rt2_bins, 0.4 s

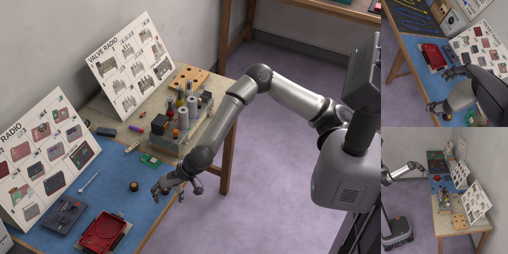R 552 69 149, -3 9 -100, 100 9 -2, 60, tips 12 4 104, 20 76 106, 6 77 105, -8 34 55. Base. Camera 367 869 1289, 11 -70 -71, -99 -16 1

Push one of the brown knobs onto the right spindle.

0 150 65 99 171 136 165 78 128 131 128 128 123 128 128 124 128 128 128 128 128 128 128
